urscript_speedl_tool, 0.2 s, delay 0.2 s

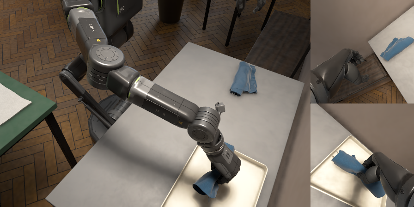R 206 699 335, -11 99 7, 87 13 -47, 2, tips 16 34 124, 21 52 126, 1 50 126, -13 49 122, -28 49 110. L 420 522 1020, 0 100 0, -84 0 54, 47, tips 15 -15 124, 21 -78 125, 4 -78 125, -13 -78 121, -28 -80 110. Base. Camera 767, 1 75 66, 100 -1 0

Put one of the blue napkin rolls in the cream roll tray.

speedl(in_tool([-0.008, 0.089, 0.055, -0.55, -0.01, 0.00]), a=5) # right
rq_move(255) # right
set_thumb([0.000, 0.000, 0.000]) # right
set_index([0.000, 0.000, 0.000]) # right
set_middle([0.000, 0.000, 0.000]) # right
set_ring([0.000, 0.000, 0.000]) # right
set_little([0.000, 0.000, 0.000]) # right
speedl(in_tool([0.001, 0.003, -0.002, 0.00, 0.00, 0.00]), a=5) # left
rq_move(128) # left
set_thumb([0.000, 0.000, 0.000]) # left
set_index([0.000, 0.000, 0.000]) # left
set_middle([0.000, 0.000, 0.000]) # left
set_ring([0.000, 0.000, 0.000]) # left
set_little([0.000, 0.000, 0.000]) # left
set_base([0.000, 0.000, 0.00])
